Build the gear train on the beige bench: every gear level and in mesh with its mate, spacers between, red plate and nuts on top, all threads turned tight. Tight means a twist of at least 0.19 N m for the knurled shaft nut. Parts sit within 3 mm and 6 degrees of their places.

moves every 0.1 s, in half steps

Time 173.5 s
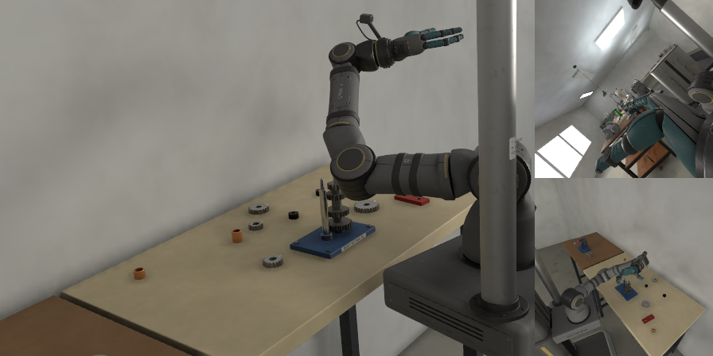C518 R585549626593485533533497405081t513490603i518589604m503590605e529604571

R502500501
B500505504
B501516514
B502532527
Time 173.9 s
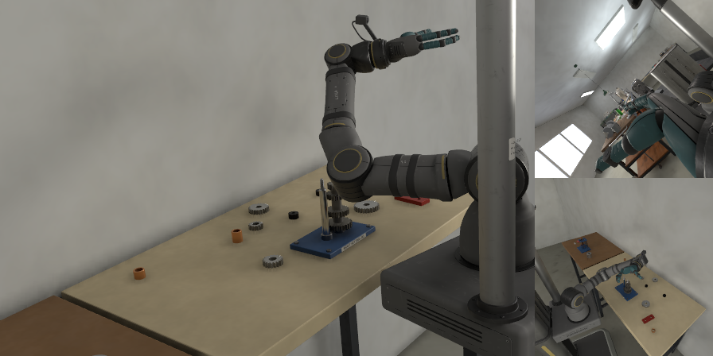C518 R581550624593485535535497406081t513490603i518589604m503590605e526604569

B502546539
B502556547
B501560550
B501558549
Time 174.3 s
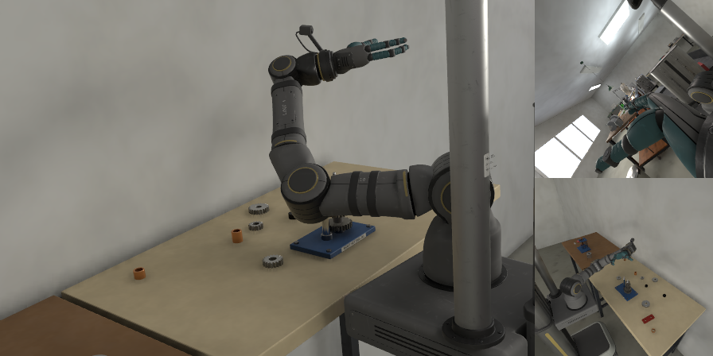C518 R549549608587485547547497412081t513490603i518589604m503590605e505604548

B501550543
B502538533
B501522520
B501512507
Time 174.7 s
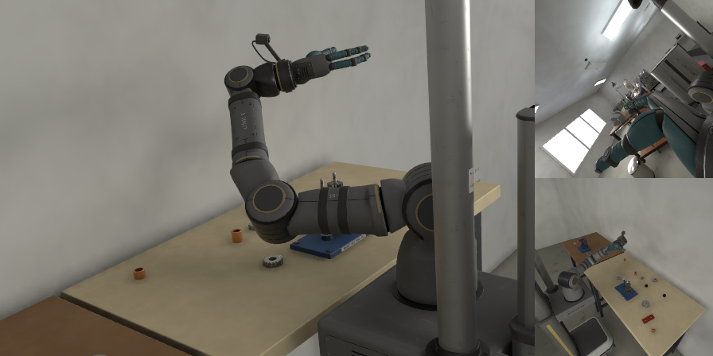C518 R531549596583485554554497416081t513490603i518589604m503590605e490604530

B502515501
B504529499
B506539500
B506539500
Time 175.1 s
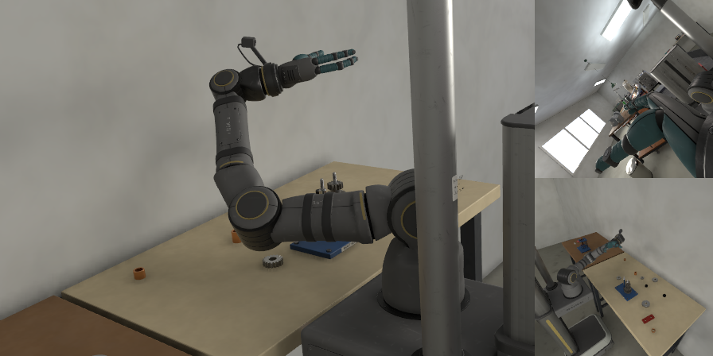C518 R522549588583485554554497416081t513490603i518589604m503590605e482604523

B504528500
hold
hold
hold
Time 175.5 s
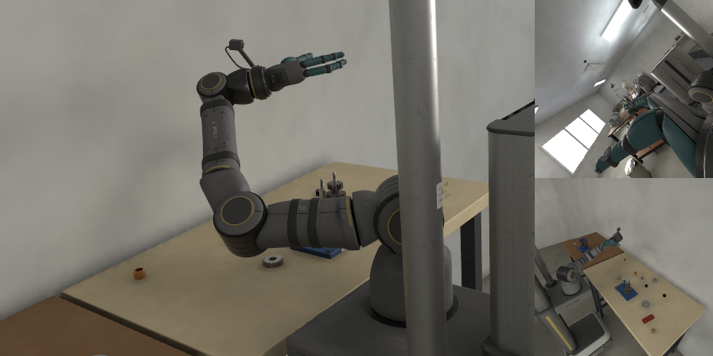C518 R519549586583485554554497416081t513490603i518589604m503590605e476604519

hold
hold
hold
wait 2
Ri499500500m500489500
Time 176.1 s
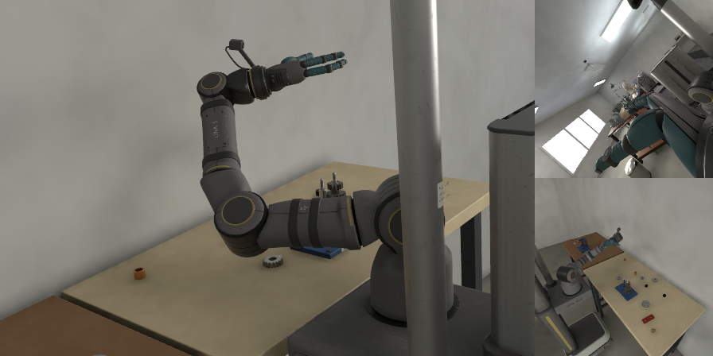C518 R518549586583485554554497416081t513490603i518589604m503590605e477604519

Ri497500500m500467492
Ri496500500m501452473
Ri496500500m502460461
Rm502479466
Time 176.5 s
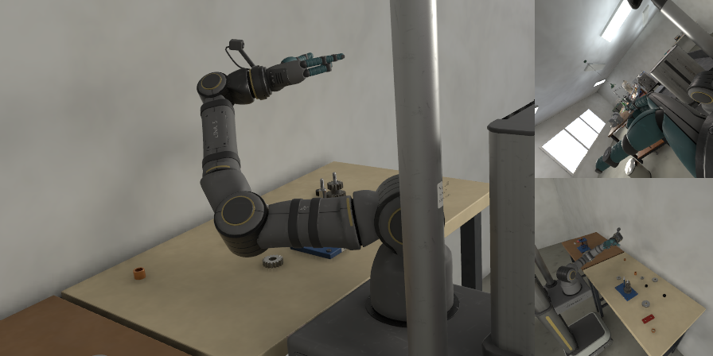C518 R518549586583485554554497416064t513490603i514589604m504543582e477604519

Rm501494481
hold
hold
R503500502m500500499
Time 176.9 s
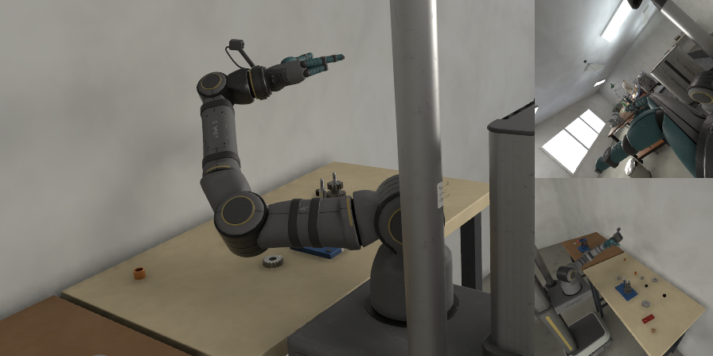C518 R518549586583485554554497416060t513490603i513588604m505537563e476604519

R509502511495496504500
R523508529489490509500
R543518553477482518500
R561534580467472526500
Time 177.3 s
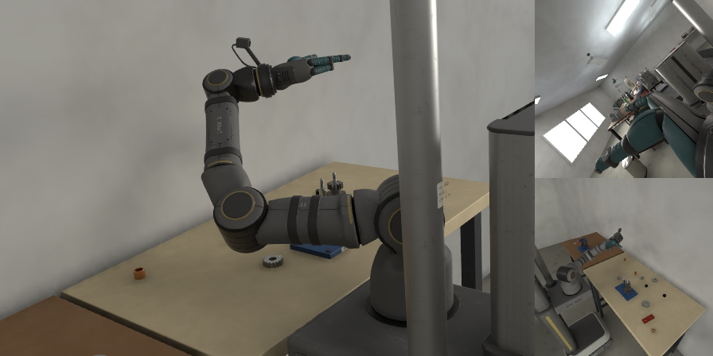C518 R522551591580494559559494419060t513489603i513588604m505537563e476602519

R573554604458460534500
R578578625454446541500
R570602639453434548500e510418497
R551622645457422553500e515410496
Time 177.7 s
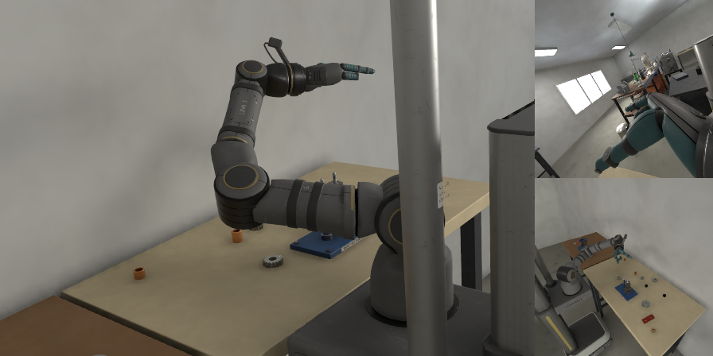C518 R534565611558527577581492442060t513489603i513588604m505537563e477591519

R523636642466412557500e522402496
R492640632480408559500
R463630614497410559500
R439612592515416558500e554382487
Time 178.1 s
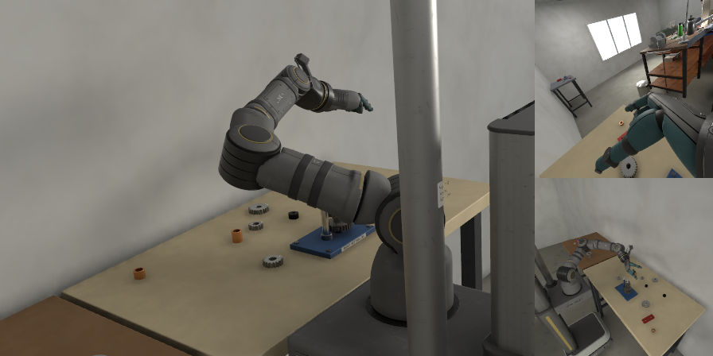C518 R531588633503547588598517487060t513489603i513588604m505537563e481575519

R426586565530430554500e565384485
R424560537539446548500e574390486
R433538511545464540500
R445522488543480529500e593402488
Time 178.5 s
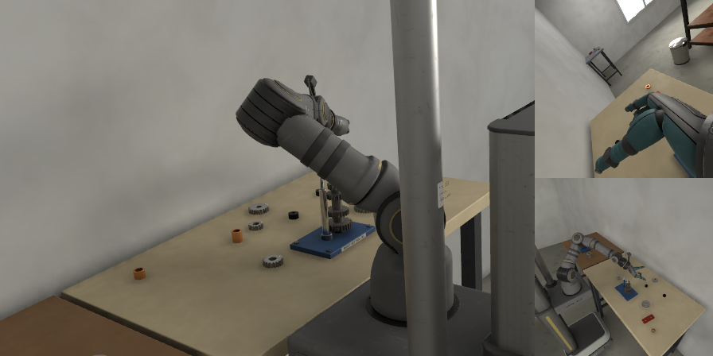C518 R518597639467523591589540522060t513489603i513588604m505537563e492558517

R455510470537494514500e599410492
R464500457525504496500e600424495
R472492453514508480500e596436497
R478488455504508471500e584452499
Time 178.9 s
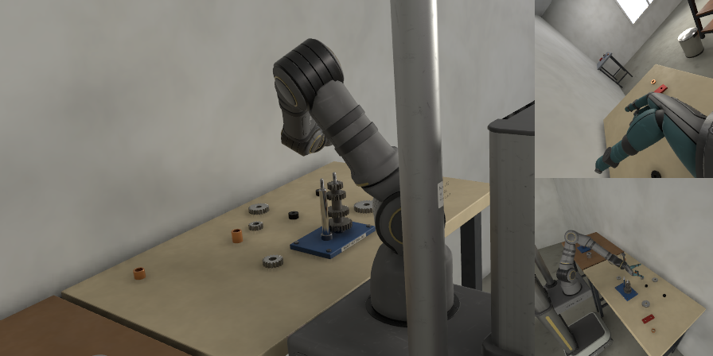C518 R512597633467510594589535527060t513489603i513588604m505537563e507545516

R481484462496508468500e570466499
R483482468491506469500e556476498
R487482473488504472500e544482497
R491484479489502477500e534486497
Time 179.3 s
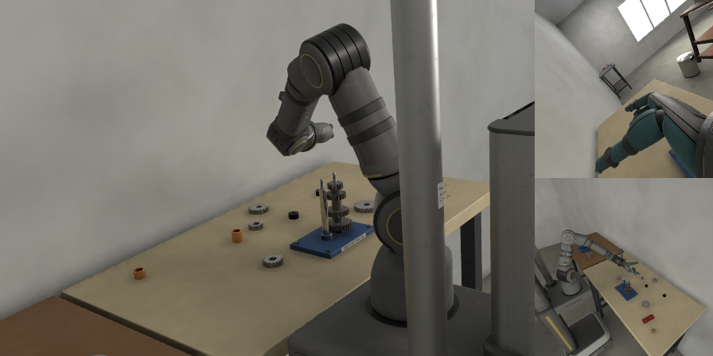C518 R510595627473520594595521523060t513489603i513588604m505537563e518540515

R493490485492502484500e524490497
R497494490495502489500
R498496496
R498498499
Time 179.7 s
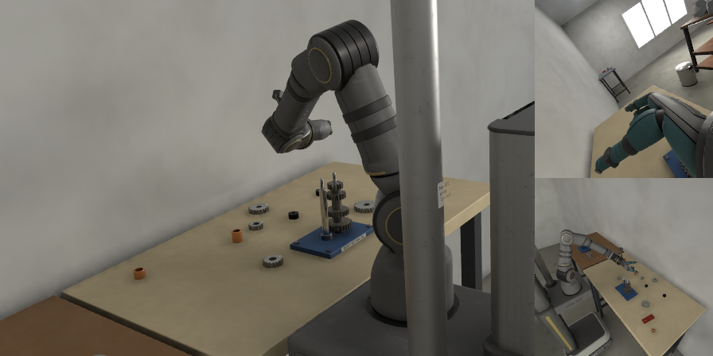C518 R509594626475524594596515522060t513489603i513588604m505537563e521538515

hold
hold
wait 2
R483510500496498495500t500503501i500496501
R463524500494496488500t500509501i500491501
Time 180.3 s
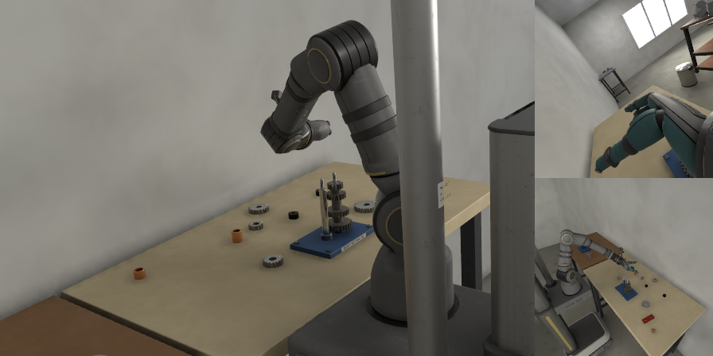C518 R508594626475525594596514522057t513491604i513584605m505537563e521539515

R435550498486492478500t500511501i500488501
R416574494480490473500t500512500i500492499
R409598486474488471500t500511500
R411610480469490475500t500505500i500496499
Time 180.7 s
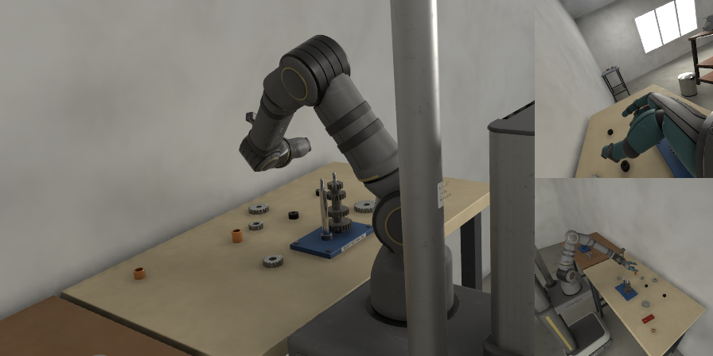C518 R495607624475538589596503526037t513505605i513573605m505537563e510543517

R420614475468490479500t500505500
R431608473467492484500t500508500i500492500m500500499
R444598472469494488500t500501500i500499500m500499500
R455584477473496490500t500506500i500493500m500500499
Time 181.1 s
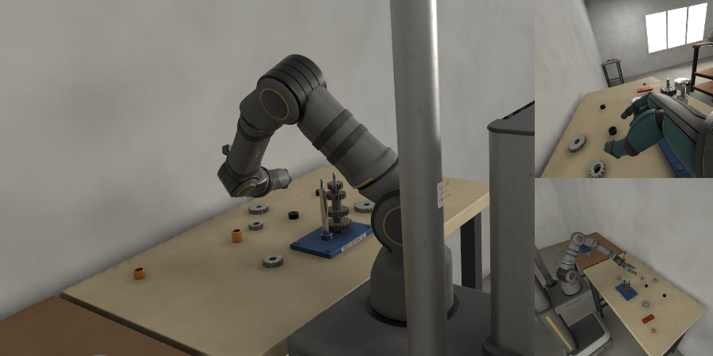C518 R484625619476556579595499530030t513510605i513568605m505536562e501550520

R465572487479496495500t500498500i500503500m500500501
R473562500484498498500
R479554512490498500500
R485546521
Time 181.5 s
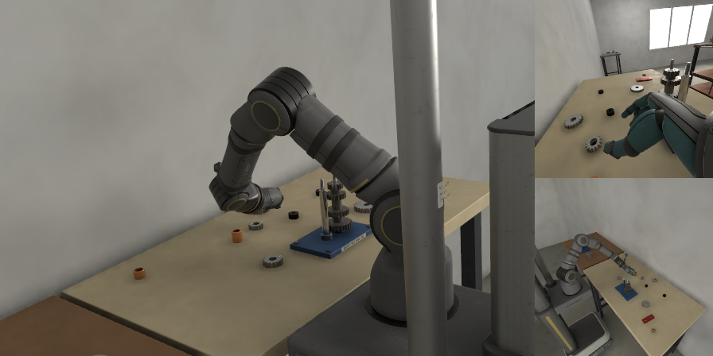C518 R479635619476563574595500531032t513509605i513570605m505537563e497555524

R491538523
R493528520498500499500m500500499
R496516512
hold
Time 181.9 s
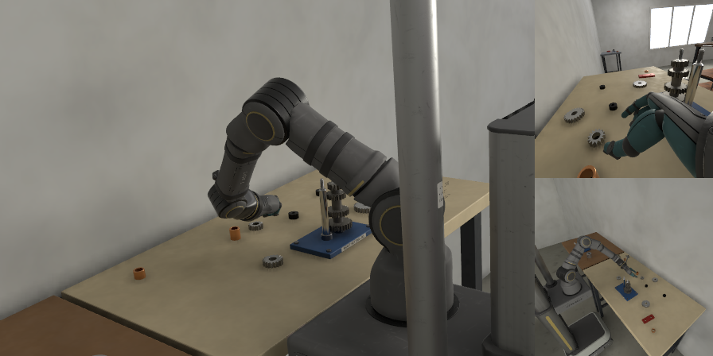C518 R478640622476563574595500531032t513508605i513570605m505537562e494560527

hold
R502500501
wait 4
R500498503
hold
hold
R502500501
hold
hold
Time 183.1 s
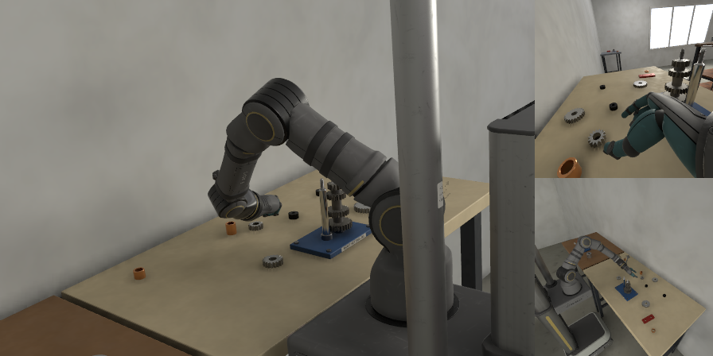C518 R478640622476563574595500531032t513508605i513570605m505537562e494560527

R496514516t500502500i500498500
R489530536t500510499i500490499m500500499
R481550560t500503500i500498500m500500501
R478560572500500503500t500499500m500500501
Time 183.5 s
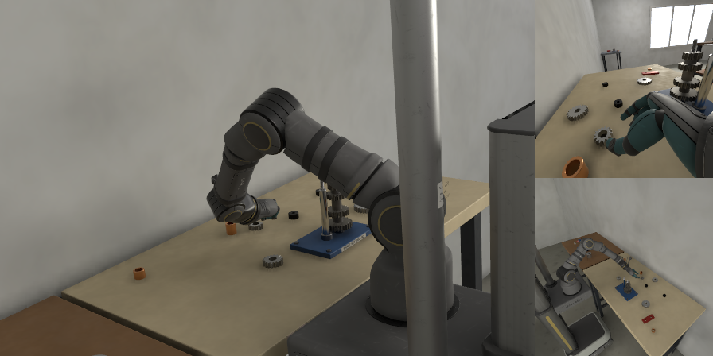C518 R476645628476563574595500531025t513514604i513565605m505537562e492565531

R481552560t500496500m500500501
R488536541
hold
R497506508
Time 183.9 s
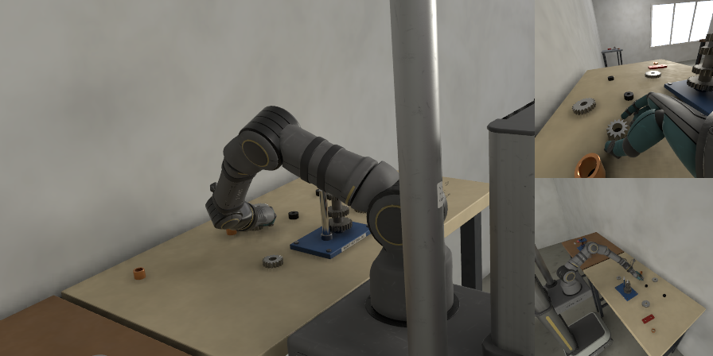C518 R474651635476563574595501531029t513510604i513568605m505537563e490573537

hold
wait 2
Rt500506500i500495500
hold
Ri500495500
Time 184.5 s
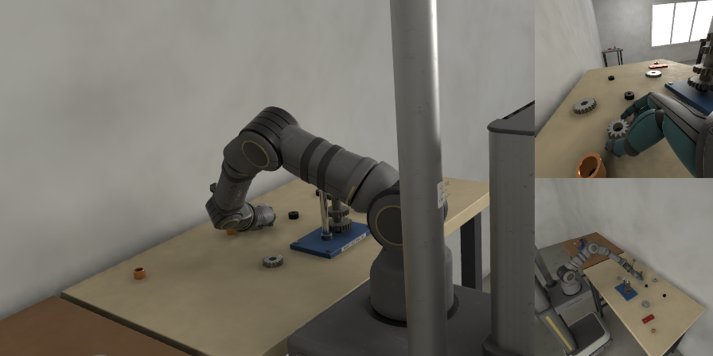C518 R474651635476563574595501531025t513514604i513565606m505537563e490574538

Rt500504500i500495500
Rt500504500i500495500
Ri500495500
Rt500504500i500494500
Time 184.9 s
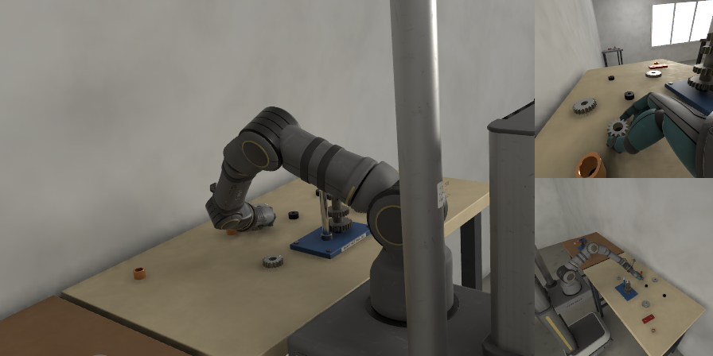C518 R474651635476563574595501531019t513517604i513561606m505537563e490574538

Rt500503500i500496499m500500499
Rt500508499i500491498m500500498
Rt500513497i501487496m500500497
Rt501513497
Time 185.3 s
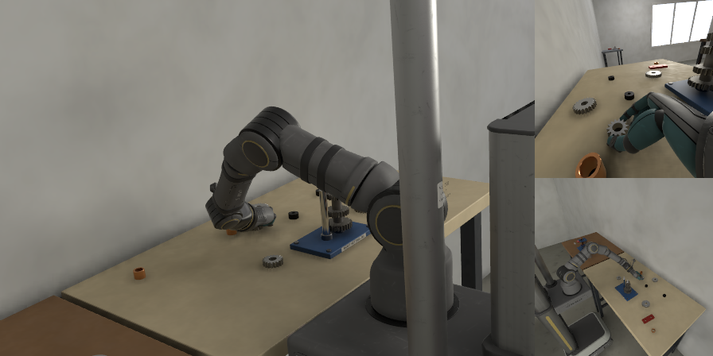C518 R474651635476563574595501531016t513518605i513558605m505537560e490574538

R502500501t501515496i502486496m500500497
R502494501t501512497i502489497
R503484500500502500500t500507499i501493499m500500497
R514456490498510499500t500506499i501494499e507472487
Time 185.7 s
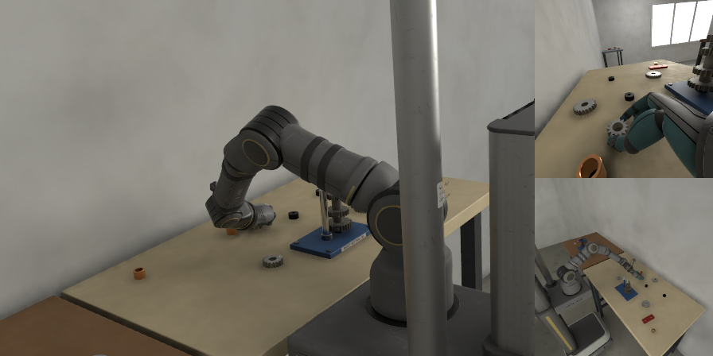C518 R474650635476563574595501531017t513518604i513558605m505537557e490573537

R536422477497524498500m500500497
R559392459497536498500
R578378443497540498500t501507499m500501498
R591376432497540498500t501509498i501491498
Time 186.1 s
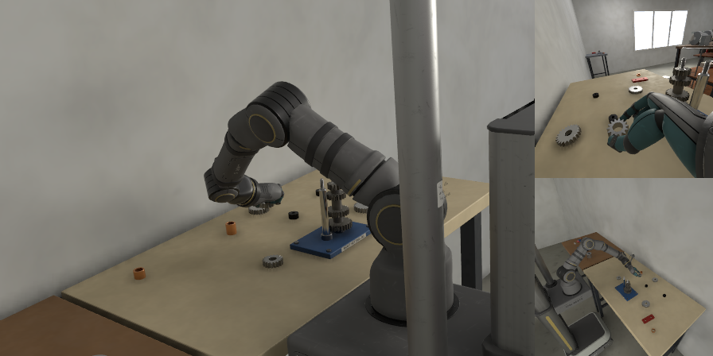C518 R484633628490564576599500513017t513518604i513559605m505537555e495563533

R597376427497536498500t501510498i501490498m500501498
R600380422496534499500t501512497i501488497
R603388414496534499500t501513497i501487497
R602410409496538499500t501514497i501486496
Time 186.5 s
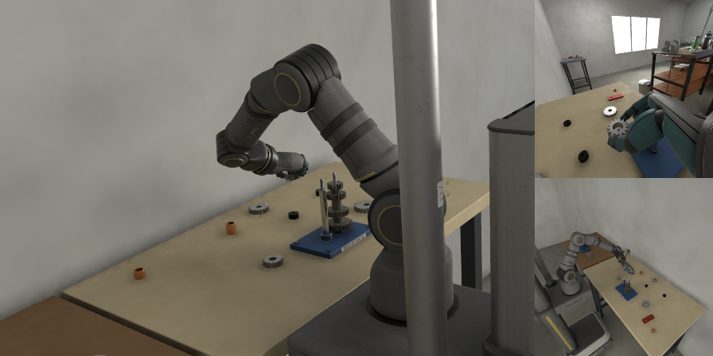C518 R500614615504566575600500495016t513519604i513558605m505538553e507547525

R598444405496544499500
R579478421497540500500
R551504446497530500500
R525514471
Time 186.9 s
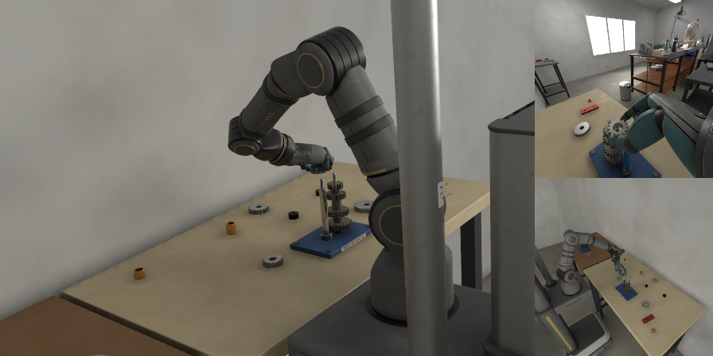C518 R512610603518567572597500475016t513519604i512558605m505538553e516541519

R510512490t501512498i502489498
Rt500507499i501493499
Rt500506499i501494499
Rm500500501
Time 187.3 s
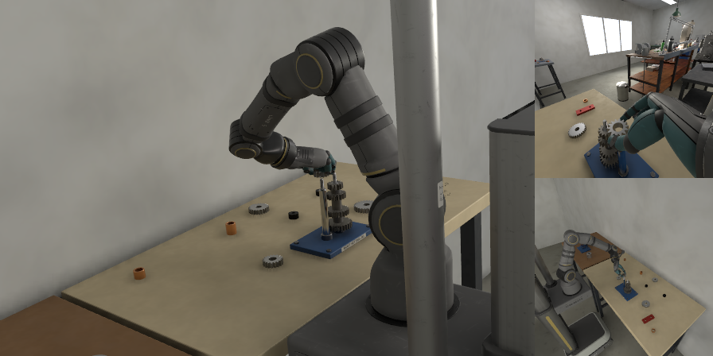C518 R513611602520567571596500473017t513518604i512559605m505538553e516541519

hold
hold
R499508502501502498500
R497516500503504500500
R497528500
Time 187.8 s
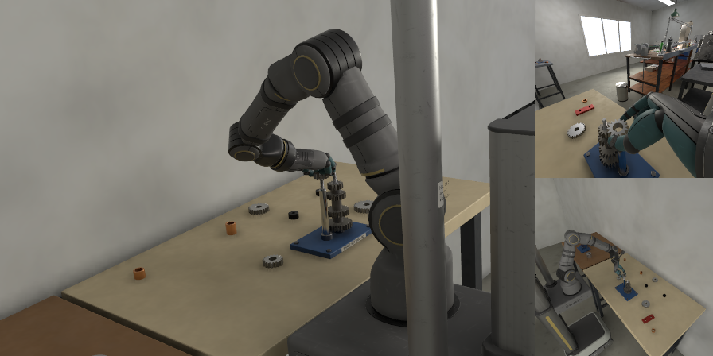C518 R513613602521567572596500472017t513518604i512559605m505538554e515542520

R500536500
R502538501e475514504
R502536501e478514504
R500536500
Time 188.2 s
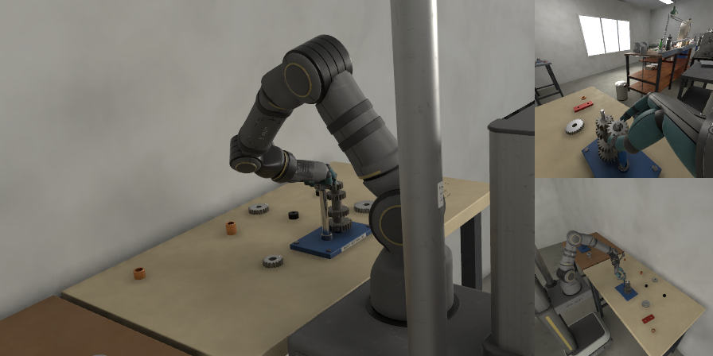C518 R513619602521566572596500471017t513518604i512559605m505538554e511544521

R500538500
R500552500
R500564500
R500576500
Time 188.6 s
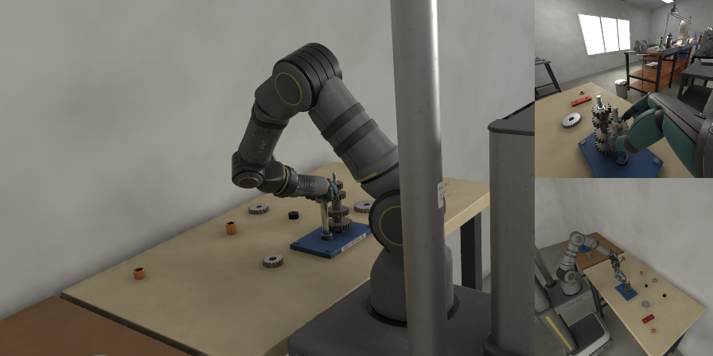C518 R513627602522566572596500471017t513518604i512559605m505538554e507547523

R500580500
R500574500t500507499i502492499m500499501
R502564501t500509498i502491498
R502550501t500510498i501490498m500500499
